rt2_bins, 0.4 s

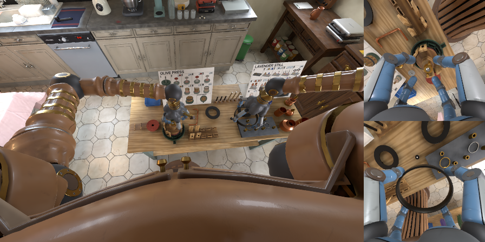R 421 -463 1022, 0 0 -100, -96 -27 0, 140, tips 0 -79 179, 79 0 179, 0 80 179, -80 0 179. L 446 -9 1009, 0 -1 -100, -99 -17 0, 70, tips 0 45 179, 45 0 178, 0 -45 179, -45 0 179. Base. Camera 97 -10 1743, 42 -4 -91, -11 -99 0

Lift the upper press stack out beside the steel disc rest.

0 128 128 128 128 128 128 92 128 128 128 128 128 128 128 128 128 128 128 128 130 147 123 128 129 153 163 128 128 128 128 128 128 128 128 128 128 128 128 128 128 128
